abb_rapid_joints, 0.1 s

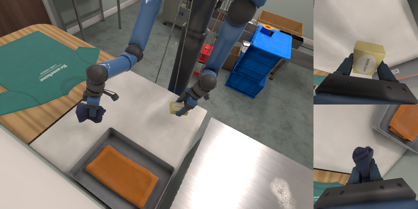R joints -7 36 79 -7 -101 59, 678 -173 130, 25 -10 -96, 80 58 14, 24. L joints 4 -7 133 22 -110 -52, 404 161 108, 25 -33 -91, 85 53 4, 66. Torso joints 656. Base. Camera 932 242 800, -56 -22 -80, -50 86 11
T_ROB_R: MoveAbsJ [-6.8,35.8,78.5,-7.5,-100.7,59.5], vmax, fine, tool0;
T_ROB_R: g_MoveTo 24.2;
T_ROB_L: MoveAbsJ [4.2,-7.5,133.2,21.9,-110.5,-52.4], vmax, fine, tool0;
T_ROB_L: g_MoveTo 65.8;
Set_torso [656.4];
Set_base [0.0,0.0,0.0];

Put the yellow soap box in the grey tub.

T_ROB_R: MoveAbsJ [-10.0,32.9,83.6,-9.0,-99.5,50.8], vmax, fine, tool0;
T_ROB_R: g_MoveTo 21.9;
T_ROB_L: MoveAbsJ [3.1,-4.3,132.3,19.0,-107.8,-40.7], vmax, fine, tool0;
T_ROB_L: g_MoveTo 63.5;
